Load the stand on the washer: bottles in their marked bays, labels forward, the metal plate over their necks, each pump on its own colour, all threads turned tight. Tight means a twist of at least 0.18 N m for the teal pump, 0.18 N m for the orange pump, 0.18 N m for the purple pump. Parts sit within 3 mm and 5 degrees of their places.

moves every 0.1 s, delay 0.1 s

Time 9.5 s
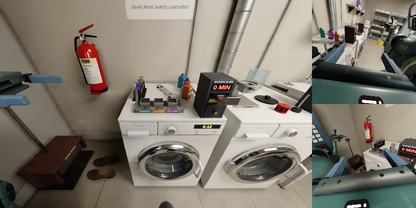C531 R562516282424508564564494577110e625583236 L430525312598507517517504402110e391589272 E505532

hold
B503499495
B511497481
B522495463
B531493448
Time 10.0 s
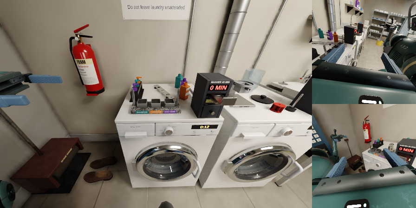C531 R562516282424508564564494577110e624583237 L430525312598506517517504402110e390589270 E505531

B536491440
B537490439
B534491443
B526493454
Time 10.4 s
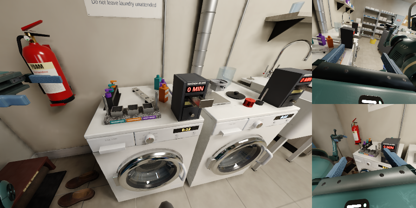C531 R562516281424508564564494577110e624583236 L430525312598507517517504401110e389589268 E505532

B516496471
B506499489
hold
hold
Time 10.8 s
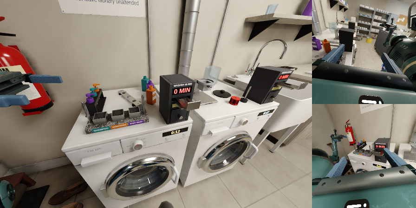C531 R562516281424508564564494577110e625583236 L430525312598507517517504401110e391589272 E505532

hold
hold
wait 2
R500497500 L500497500
R500492500e500492500 L500492500e500492500
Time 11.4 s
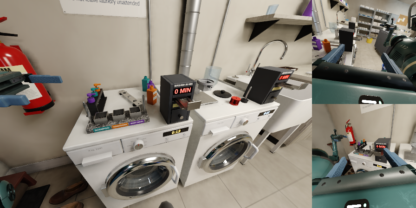C531 R562516282424508564564494577110e625583236 L430525312598507517517504402110e391589272 E505532

R500487500e499488500 L500487500e501487499
R500484500e498484500 L500483500e501483499
R500480500e500480500 L500480500e500480500
R500475500e503474500 L500475500e498476501
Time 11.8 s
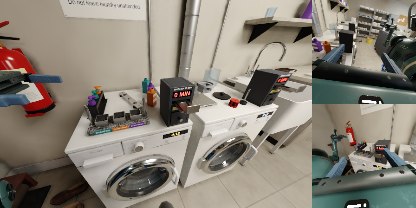C531 R562516282424508564564494577110e625582236 L430524312598507517517504402110e391589272 E505532

R500474500e504473500 L500474500e498476502
R500477500e502477500 L500477500e499478501
R500480500e500480500 L500480500e500480500
R500480500e500480500 L500480500e500480500
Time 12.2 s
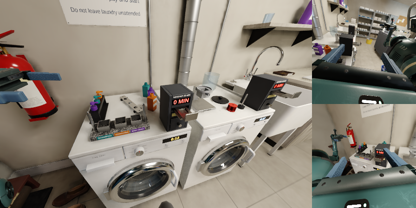C531 R562514282424508564564494577110e626579236 L431523312598507517517504402110e390586273 E505532

R500481500e499481500 L500481500e500481500
R500482500e499482500 L500482500e501482499
R500480500e500481500 L500481500e500481500
R500480500e500480500 L500480500e500480500
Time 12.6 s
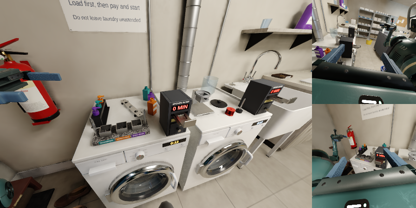C531 R562515282424508564564494577110e626581236 L431523312598507517517504402110e390588273 E505532

R500481500e499482500 L500481500e500480500
R500480500e499481500 L500480500e500480500
R500479500e500479500 L500479500e500479500
R500478500e500478500 L500478500e500479500
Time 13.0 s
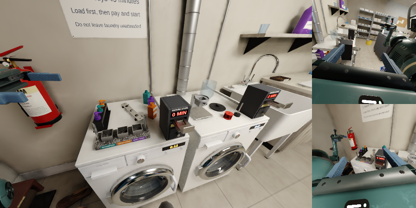C531 R562515282424508564564494577110e626581236 L431523312598507517517504402110e390588273 E505532

R500479500e500479500 L500479500e500479500
R500480500e500480500 L500480500e500480500
R500481500e499481500 L500481500e500481500
R500480500e500480500 L500480500e500480500
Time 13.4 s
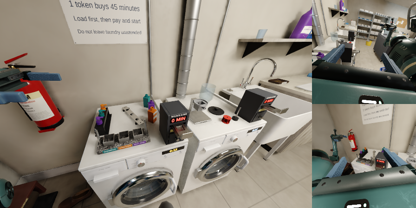C531 R562514282424508564564494577110e626580236 L431523312598507517517504402110e390588273 E505532

R500480500e500481500 L500480500e500480500
R500480500e500481500 L500480500e500480500
R500481500e499481500 L500481500e500480500
R500482500e498483500 L500482500e501482499
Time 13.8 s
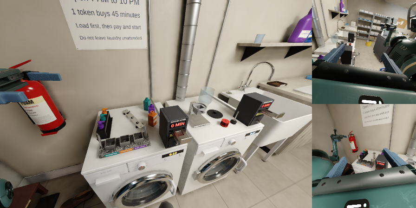C531 R562514282424508564564494577110e626580236 L431523312598507517517504402110e390588273 E505532

R500485500e496486500 L500485500e503484498
R500490500e496491500 L500490500e503488498
R500495500 L500495500
R500498500
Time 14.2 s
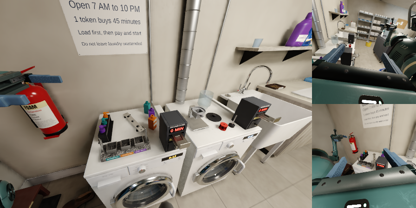C531 R562517282424508564564494577110e625583236 L430525312598507517517504402110e391589272 E505531

hold
hold
hold
B501500499
B507501489
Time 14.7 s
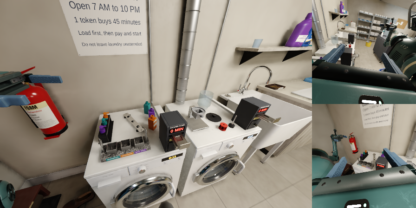C531 R562516281424508564564494577110e625583236 L431525312598507517517504402110e391589272 E505532

B518501471
B530502454
B538502443
B541502438
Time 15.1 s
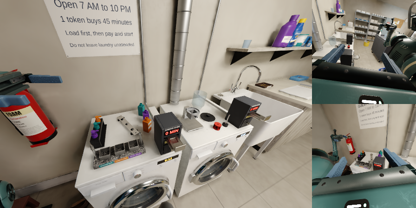C531 R562516281424508564564494577110e625583236 L430525312598506517517504402110e392589277 E505531

B538502440
B532502450
B522501465
B510500483
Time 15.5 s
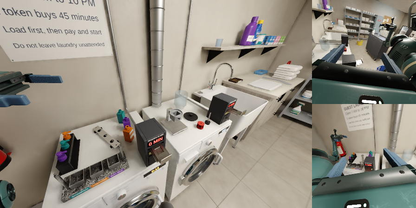C531 R562516281424508564564494577110e625583235 L431525312598507517517504401110e391589272 E505532

hold
hold
hold
hold
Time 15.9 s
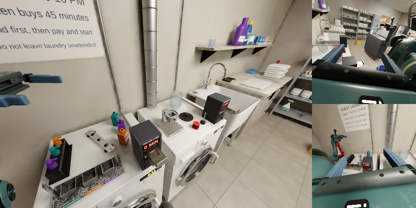C531 R562516282424508564564494577110e625583236 L431524312598507517517504401110e391589273 E505531

L500500501
hold
hold
hold
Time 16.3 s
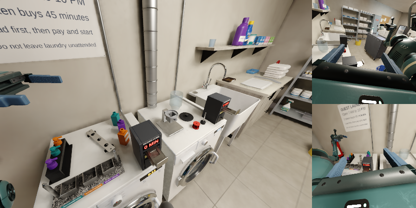C531 R562516281424508564564494577110e625583236 L430525312598507517517504402110e391589272 E505531

E501500
E514502
E539506
E565509
E576511
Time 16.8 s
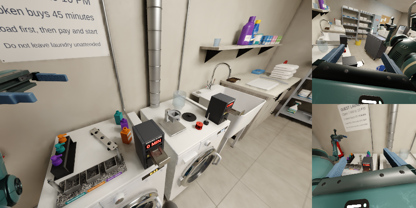C531 R564516278427508568568494573110e625582229 L435524315599507512511504401110e393589278 E508532

E564509
hold
hold
hold
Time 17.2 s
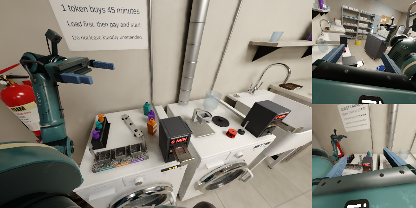C533 R575515260447508585585494553110e621582197 L460524330599507486485504401110e410588305 E523534

hold
hold
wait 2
L504511505500499501460
L509523512500498503460
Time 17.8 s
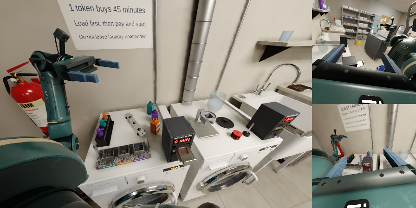C534 R576515257450508587586494550110e620581193 L463523331598507482482504402110e413588308 E525534

L514536519500496505460
L518545524501494507460
L519551526501492509460
L519552527500491511500
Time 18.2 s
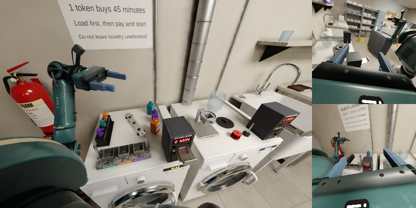C534 R576515257450508587586494550110e620581193 L469538339598513488487503401082e415594304 E525534

L519552527500489513500
L518552527500488514500e502509490
L518552527499487515500e502508492
L518552528498487515500e501505494
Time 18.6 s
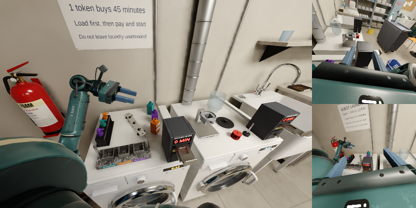C534 R576515257450508587586494550110e620581193 L477561351595531503502502400051e416599298 E525534

L517551527497487515500e502503496
L517551527497488514500e505503499
L517550527497489512500e509504501
L518549526497491510500e513505503
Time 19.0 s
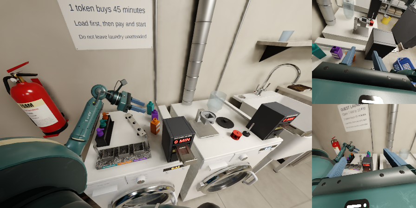C534 R576515257450508587586494550110e620582193 L485584363584551518520501402051e417601297 E525534

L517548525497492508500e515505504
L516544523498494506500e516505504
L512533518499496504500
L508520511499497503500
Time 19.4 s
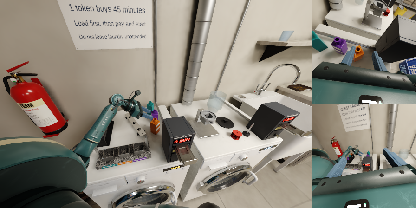C534 R576515257451508587586494550110e620581193 L492605374574562524531500405051e423603298 E525534

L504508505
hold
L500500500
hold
